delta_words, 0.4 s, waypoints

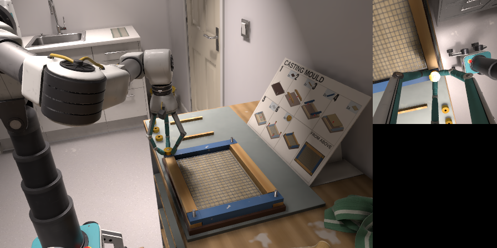R -90 539 846, 0 100 1, -88 -1 48, 23, tips 0 -18 198, 14 9 199, -16 9 199. Base. Camera 1459, -3 47 88, 100 6 0

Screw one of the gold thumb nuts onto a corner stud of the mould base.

R right 1 up 1 near 2 cw 64 close 15t500516494i482486492m518486492 B500500500
